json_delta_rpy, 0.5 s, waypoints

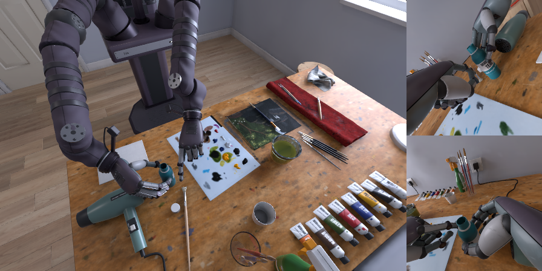R 829 -210 71, 5 78 -63, 100 -7 0, 38, tips 15 13 140, 21 66 141, 4 66 141, -12 60 136, -27 62 121. L 805 -115 32, 33 -12 -94, -78 53 -34, 0, tips 35 -88 105, 29 -118 140, 6 -32 67, -9 -29 61, -22 -30 56. Camera 1102 -213 600, -53 27 -80, 47 88 -1

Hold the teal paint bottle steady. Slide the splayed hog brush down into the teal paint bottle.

{"right": {"position": {"x": -0.2, "y": 0.1, "z": -0.1}, "grip": 0.20, "thumb": {"thumb_x": 0.0, "thumb_y": 3.1, "thumb_z": -0.2}, "index": {"index_x": -0.2, "index_y": -2.8, "index_z": -0.7}, "middle": {"middle_x": 0.0, "middle_y": -0.2, "middle_z": 0.0}, "ring": {"ring_x": 0.0, "ring_y": 0.4, "ring_z": 0.1}, "little": {"little_x": 0.0, "little_y": 0.4, "little_z": 0.0}}, "left": {"position": {"x": 33.9, "y": -12.7, "z": 0.4}, "rotation": {"roll": 0.6, "pitch": -0.9, "yaw": -6.2}, "thumb": {"thumb_x": 0.2, "thumb_y": -0.2, "thumb_z": 0.6}, "index": {"index_x": -0.1, "index_y": 0.1, "index_z": 0.0}, "middle": {"middle_x": 0.0, "middle_y": 0.0, "middle_z": -0.1}, "ring": {"ring_x": 0.0, "ring_y": 0.0, "ring_z": -0.1}, "little": {"little_x": 0.0, "little_y": 0.4, "little_z": 0.1}}}
